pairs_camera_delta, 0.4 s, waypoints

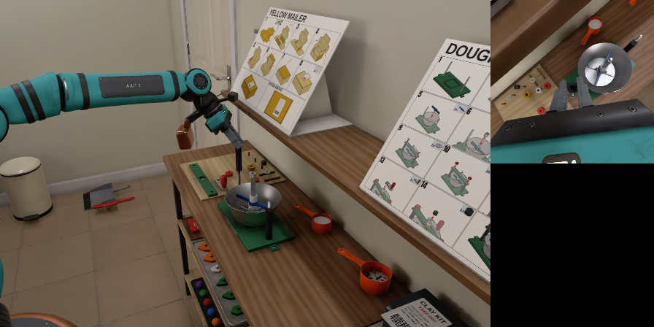R -21 -65 1231, 59 74 31, -9 45 -89, 18. Base. Camera 722, -2 -89 -45

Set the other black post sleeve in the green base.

position x=+0 y=+10 z=+5 rotation rx=+0.1 ry=+0.0 rz=+0.0 grip=-18 | base forward=+0 left=+0 turn_left=+0.0
